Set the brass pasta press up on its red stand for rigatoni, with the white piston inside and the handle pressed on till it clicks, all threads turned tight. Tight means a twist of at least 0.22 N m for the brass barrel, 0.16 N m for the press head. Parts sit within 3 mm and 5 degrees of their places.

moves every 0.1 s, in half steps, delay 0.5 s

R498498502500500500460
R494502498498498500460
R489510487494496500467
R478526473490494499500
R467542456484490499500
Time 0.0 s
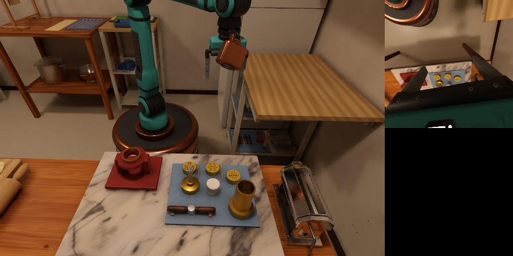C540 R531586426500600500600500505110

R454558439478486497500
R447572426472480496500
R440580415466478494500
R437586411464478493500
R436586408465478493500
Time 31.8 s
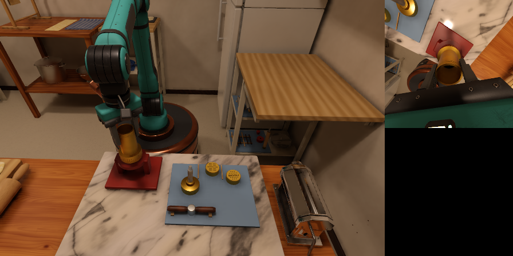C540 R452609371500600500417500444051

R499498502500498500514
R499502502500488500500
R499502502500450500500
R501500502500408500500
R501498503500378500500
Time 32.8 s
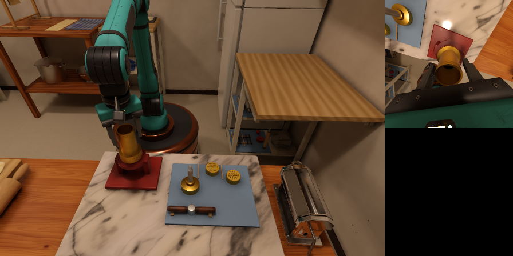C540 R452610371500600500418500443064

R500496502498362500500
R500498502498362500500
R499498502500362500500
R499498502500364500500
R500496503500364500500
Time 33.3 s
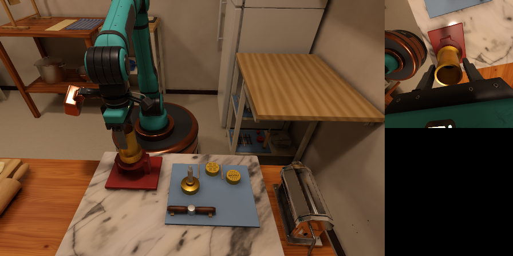C540 R452610371500600501505501400064

R499496503499364498500
R501496502499364498500
R500498502500364498500
R500498502498364500500
R500498502498362500500
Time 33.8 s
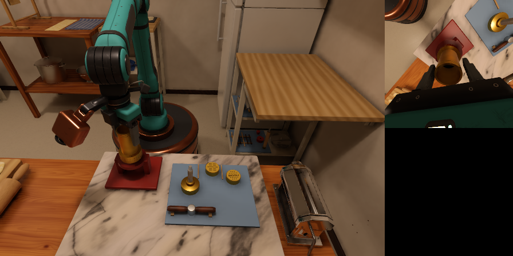C540 R452610371500600501588501452064

R499496502498362499500
R499496502501362498500
R499498501501364499500
R498498501502364499500
R501498502500364500500
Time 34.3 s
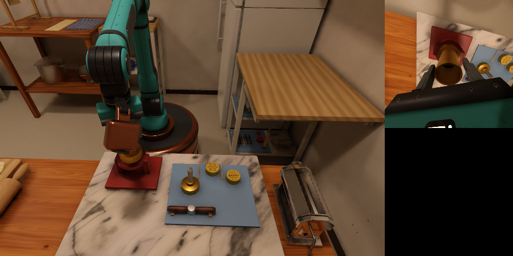C540 R452610371499600500587501549064

R500496502500364500500
R500496502500364500500
R499496502500362500500
R499498502502362501500
R500498503502362501500
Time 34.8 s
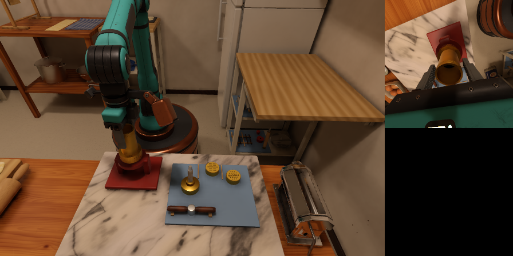C540 R452610371500600500504500600064

R501498502501384502500
R501498502500426500500
hold
hold
hold
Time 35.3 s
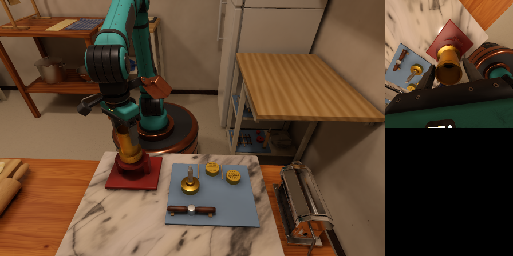C540 R452609371500600499417500556064

hold
R500498502500504500460
R500498502500512500460
R500498502500550500460
R500498502500590500490
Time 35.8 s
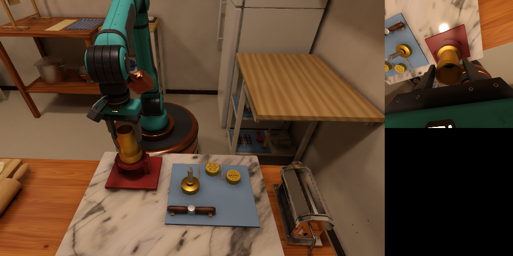C540 R452610371500600500401500516064

R500498502500622500490
R501498502500634500490
R501498502500638500500
R500498503500636500500
R499498502500636500500
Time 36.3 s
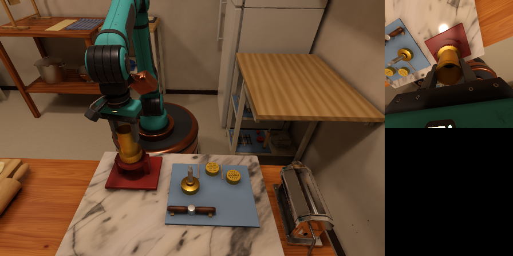C540 R452610371500600500405500531050

R499498502500636500500
R500498502500638500500
R500498502500638500500
R500498502500636500500
R501498502500636500500
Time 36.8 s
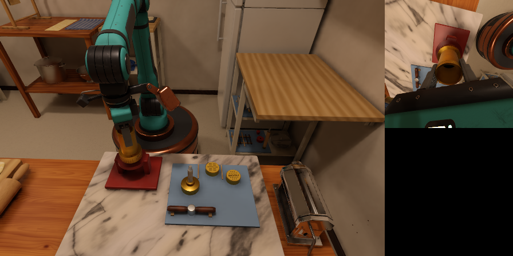C540 R452610371500600500474500596050

R500498503500636500500
R500498503500636500500
R501498503500636500500
R499498502500638500500
R500498502500638500500
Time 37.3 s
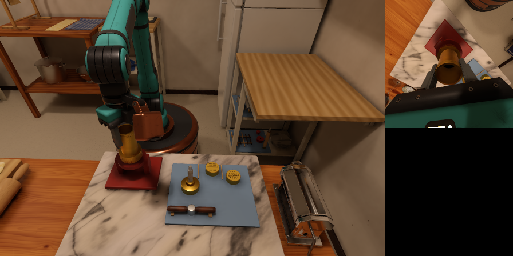C540 R452610371500600500568500573050

R500498502500638500500
R501498502500636500500
R501498502500636500500
R501498502500636500500
R500498503500636500500
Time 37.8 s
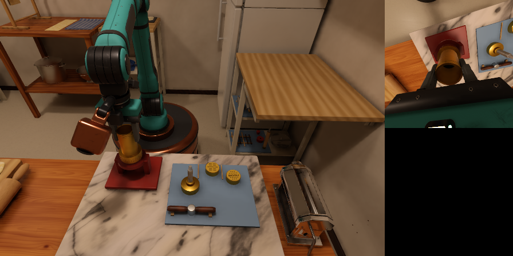C540 R452610371500600500598500480050

R501498503500636500500
R499498502500636500500
R500498502500638500500
R500498502500638500500
R501498502500638500500
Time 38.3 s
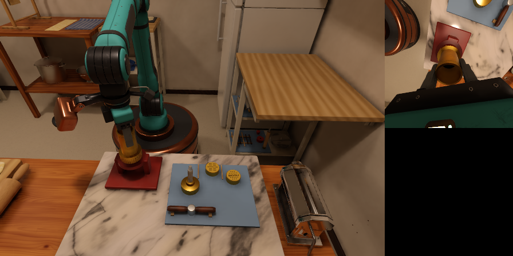C540 R452610371500600500535500406050

R501498502500636500500
R501498501500616500500
R501498503500572500500
R499498502500532500500
hold
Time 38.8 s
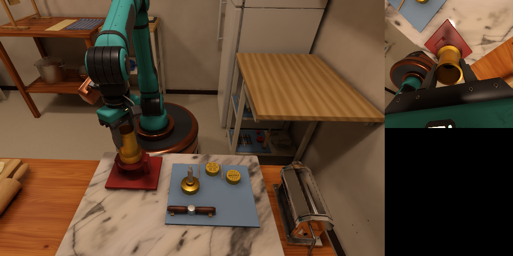C540 R452610371500600500438500421050

hold
hold
R499496502500498500514
R501496502500490500500
R501498502500452500500
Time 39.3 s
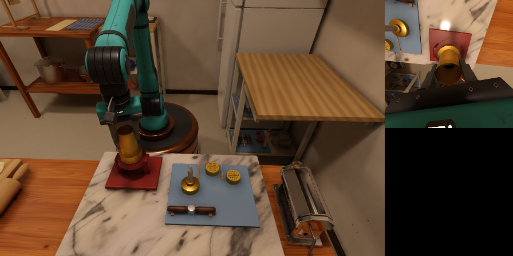C540 R452610371500600500404500472050

R501498502500410500500
R499498502500378500500
R499498502500366500500
R499498502500362500500
R501498502498362501500
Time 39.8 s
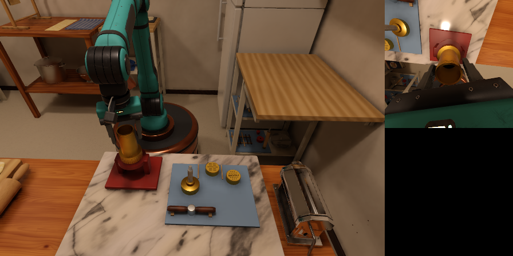C540 R452610371500600500405500469064

R501498502498362501500
R501496502498364501500
R500496502500364500500
R500498502500364500500
R499498502500362500500
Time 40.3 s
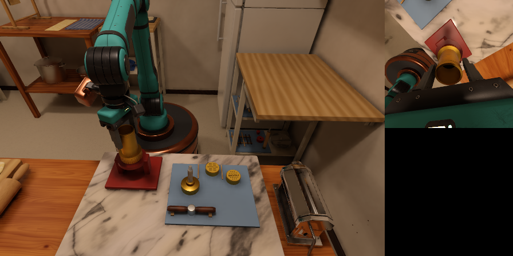C540 R452610371501600501465501406064

R499498502498362499500
R499496501499364499500
R499498503497364499500
R499498503497364499500
R500498502500364500500
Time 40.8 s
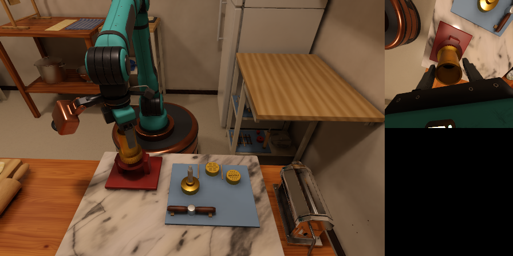C540 R452610371500600501561501421064

R500498502500364500500
R500498500500362500500
R499498502501362498500
R499496502501362498500
R500498503501364499500
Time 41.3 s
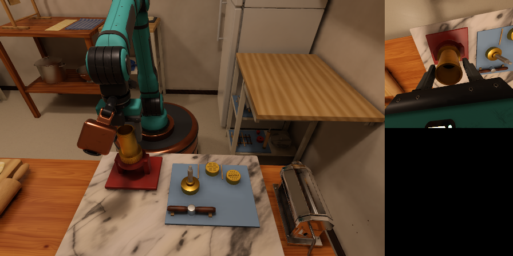C540 R452610371500600500599500510064

R501498502499364498500
R501498502499364498500
R500498502500364500500
R500498502500364500500
R499498502500364500500
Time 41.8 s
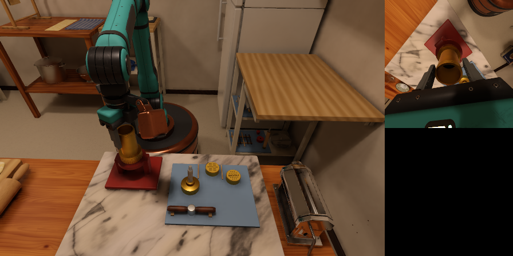C540 R452610371500600500534500594064

R499496502502362501500
R499496502502362501500
R501498502501384502500
R501498502500426500500
hold
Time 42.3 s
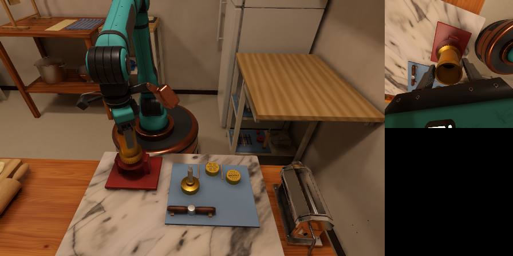C540 R452610371500600499446501584064

hold
hold
hold
R500498502500504500460
R500498502500512500460
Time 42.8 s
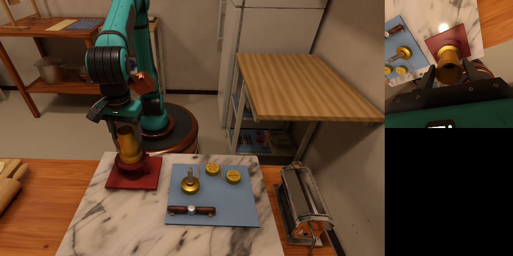C540 R452610371500600500402500518064

R498498502500550500460
R500498502500590500490
R501498502500622500490
R501498502500634500490
R500498500500636500500
R499498501500636500500
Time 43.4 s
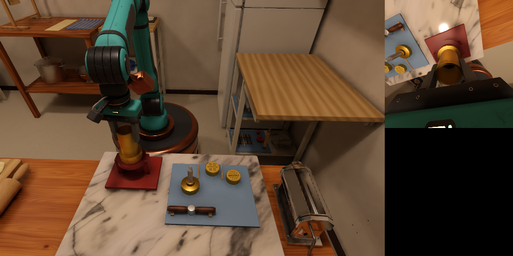C540 R452610371500600500402500518050

R499498502500636500500
R499498502500638500500
R500498502500638500500
R500498502500636500500
R500498502500636500500
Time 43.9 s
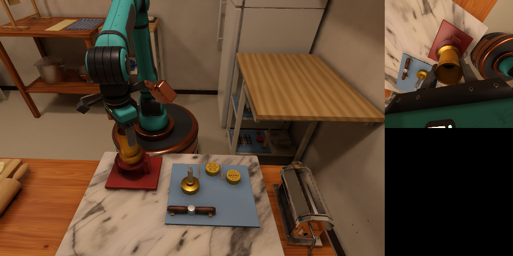C540 R452610371500600500446500584050

R501498502500636500500
R500498503500638500500
R500498503500636500500
R499498502500636500500
R499498502500636500500
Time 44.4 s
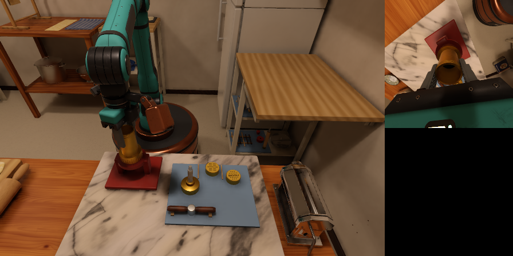C540 R452610371500600500543500590050

R500498502500638500500
R500498502500638500500
R501498502500636500500
R501498502500636500500
R501498502500636500500
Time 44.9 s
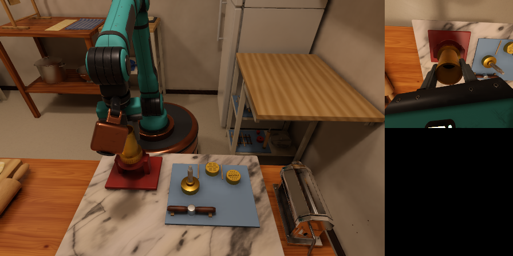C540 R452610371500600500599500511050

R500498503500636500500
R499498502500636500500
R499498502500638500500
R500498502500638500500
R500498502500636500500
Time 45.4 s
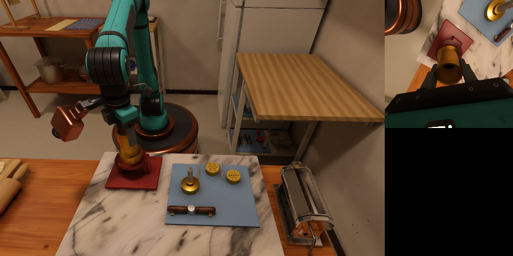C540 R452611371500600500561500421050

R501498502500636500500
R501498502500636500500
R501498501500616500500
R500498500500574500500
hold
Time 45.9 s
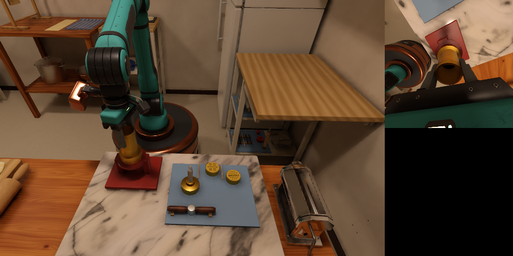C540 R452611371500600500465500406050

R499498502
hold
hold
R499498502500498500514
R499498502500488500500
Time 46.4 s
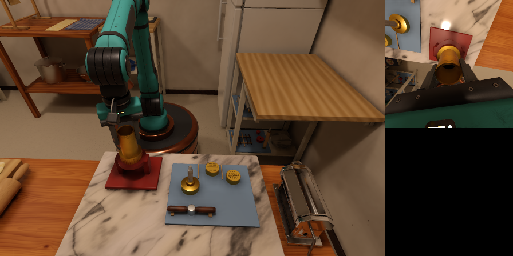C540 R452611371500600500405500469050

R499498502500454500500
R499498502500414500500
R501498503500384500500
R502498501500372500500
R502498501500370500500
